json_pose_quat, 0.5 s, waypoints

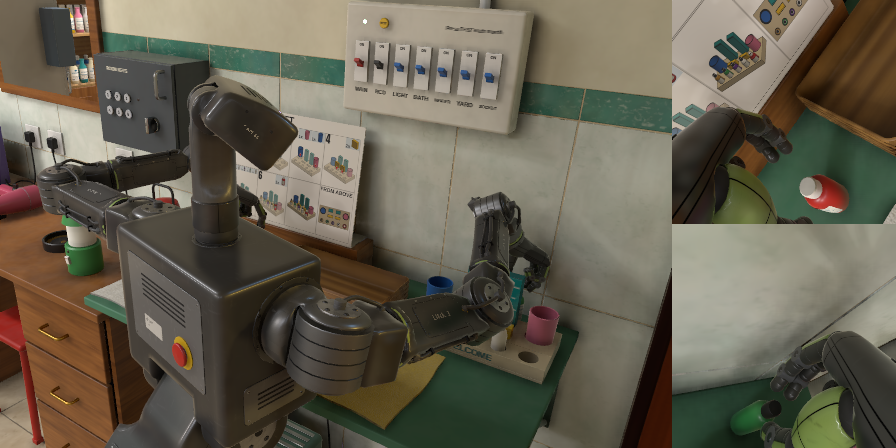R 708 -128 955, 3 1 -100, 89 -46 2, 27, tips 15 26 124, 23 68 125, 6 68 125, -10 40 66, -21 39 60. L 389 462 972, 0 0 -100, -98 18 0, 59, tips 14 -10 124, 24 -84 125, 6 -84 125, -10 -40 66, -22 -39 59. Base. Camera -384 -651 1559, 65 66 -39, 72 -69 4
{"right": {"position": [0.708, -0.128, 0.955], "rotation": [0.004, 0.854, 0.520, 0.016], "gripper": 0.027, "thumb": [0.015, 0.026, 0.124], "index": [0.023, 0.068, 0.125], "middle": [0.006, 0.068, 0.125], "ring": [-0.010, 0.040, 0.066], "little": [-0.021, 0.039, 0.060]}, "left": {"position": [0.389, 0.462, 0.972], "rotation": [0.000, 0.641, -0.768, -0.001], "gripper": 0.059, "thumb": [0.014, -0.010, 0.124], "index": [0.024, -0.084, 0.125], "middle": [0.006, -0.084, 0.125], "ring": [-0.010, -0.040, 0.066], "little": [-0.022, -0.039, 0.059]}, "base": [0.000, 0.000, 0.000]}

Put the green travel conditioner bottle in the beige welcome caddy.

{"right": {"position": [0.708, -0.128, 0.941], "gripper": 0.028, "index": [0.024, 0.068, 0.126], "ring": [-0.010, 0.041, 0.066]}, "left": {"rotation": [-0.001, 0.644, -0.765, -0.001], "thumb": [0.015, -0.010, 0.124], "ring": [-0.010, -0.041, 0.066], "little": [-0.021, -0.040, 0.059]}}
